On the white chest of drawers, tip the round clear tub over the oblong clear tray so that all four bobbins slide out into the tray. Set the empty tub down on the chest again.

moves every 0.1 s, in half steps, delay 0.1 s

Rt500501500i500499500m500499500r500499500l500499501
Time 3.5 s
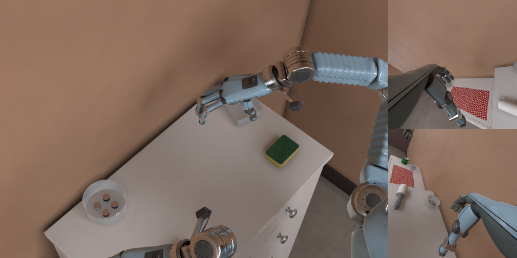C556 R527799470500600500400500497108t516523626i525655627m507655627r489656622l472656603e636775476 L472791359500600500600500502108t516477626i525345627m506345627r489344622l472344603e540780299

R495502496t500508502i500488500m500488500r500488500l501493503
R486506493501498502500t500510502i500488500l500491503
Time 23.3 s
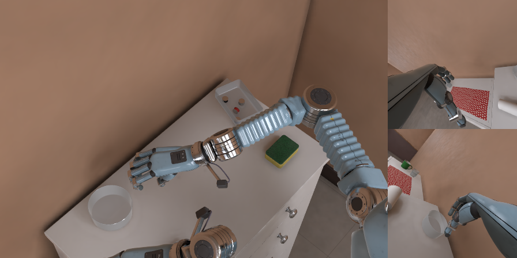C556 R477837441476597507404477482043t516560627i525619627m506619627r489620622l473622606e589806484 L472791359500600500600500503108t516477626i525345627m506345627r489344622l472344603e540780299

hold
hold
hold
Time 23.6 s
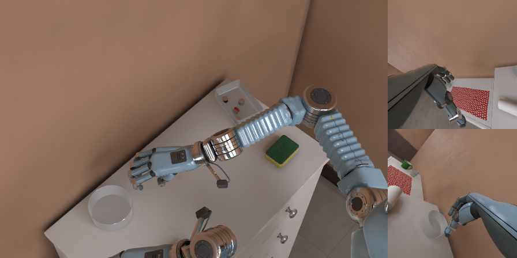C556 R477837441476597507404477482043t516560627i525619627m506619627r489620622l473622606e589806484 L472791359500600500600500503108t516477626i525345627m506345627r489344622l472344603e540780299

hold
hold
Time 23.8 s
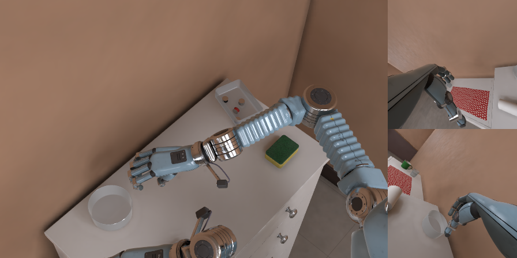C556 R477837441476597507404477482043t516560627i525619627m506619627r489620622l473622606e589806484 L472791359500600500600500503108t516477626i525345627m506345627r489344622l472344603e540780299

hold
hold
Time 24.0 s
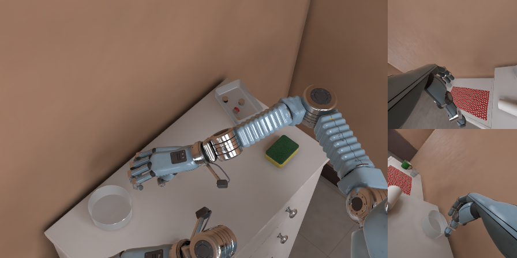C556 R477837441476597507404477482043t516560627i525619627m506619627r489620622l473622606e589806484 L472791359500600500600500503108t516477626i525345627m506345627r489344622l472344603e540780299

hold
hold
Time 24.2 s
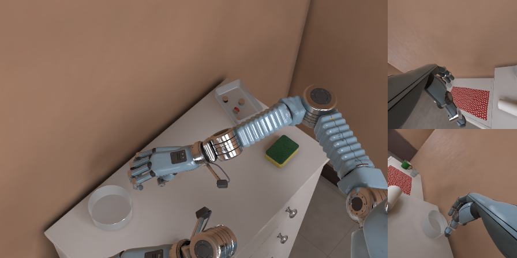C556 R477837441476597507404477482043t516560627i525619627m506619627r489620622l473622606e589806484 L472791359500600500600500502108t516477626i525345627m506345627r489344622l472344603e540780299

done
